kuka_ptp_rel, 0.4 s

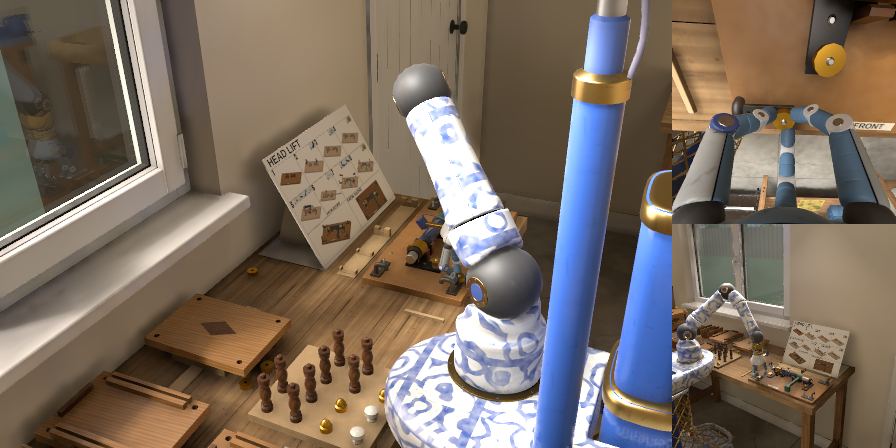R joints 33 43 -38 113 43 39 19, 249 -380 40, 0 0 -100, -46 -89 0, 18, tips 0 -18 146, 15 8 145, -11 12 145. Torso joints 518. Base. Camera -152 901 893, 43 -77 -47, -89 -46 -5

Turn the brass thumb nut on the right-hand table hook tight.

PTP_REL {A1 -0.14, A2 -0.03, A3 -0.03, A4 0.00, A5 -0.03, A6 0.03, A7 0.14}
GRIP(21.3)
SET_thumb({thumb_x 0.0, thumb_y -20.9, thumb_z 10.9})
SET_index({index_x 29.5, index_y 7.2, index_z 16.4})
SET_middle({middle_x -15.4, middle_y 26.4, middle_z 16.1})
